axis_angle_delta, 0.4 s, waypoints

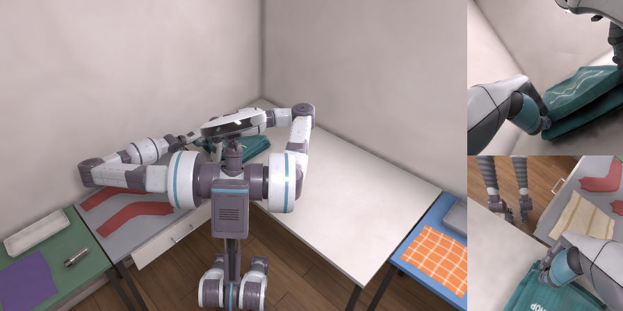R 529 91 68, 44 -40 -81, -60 54 -59, 2, tips 21 44 155, 31 65 156, 6 66 156. L 685 235 73, 44 -39 -81, -60 55 -59, 2, tips 19 -43 153, 25 -65 155, 6 -66 155. Base. Camera -788 -133 1292, 74 10 -66, 9 -99 -5

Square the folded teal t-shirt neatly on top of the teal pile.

right position: 0.0 0.0 -0.1; gripper: 3.0; thumb: 0.0 -1.4 -0.2; index: -0.1 2.0 0.0; middle: 0.0 1.8 -0.1
left position: 0.0 0.0 0.0; rotation: 0.33 0.91 0.25 0.1; gripper: 3.1; thumb: 0.2 1.3 0.0; index: 0.5 -2.1 0.0; middle: 0.0 -1.6 -0.1
